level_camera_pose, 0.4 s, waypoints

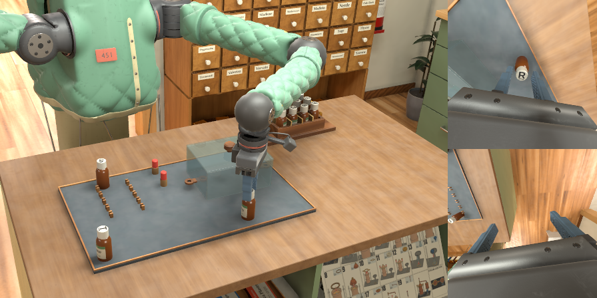R -577 577 1053, 0 100 0, -83 0 -56, 110. L 89 772 1152, 1 100 0, -30 0 -95, 40. Base. Camera 861, 2 50 87, 100 -4 0
R356644513500600500417500444110 L522693538501600500470500405040 B500500500

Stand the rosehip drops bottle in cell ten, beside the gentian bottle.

L522694538501600500470500405000
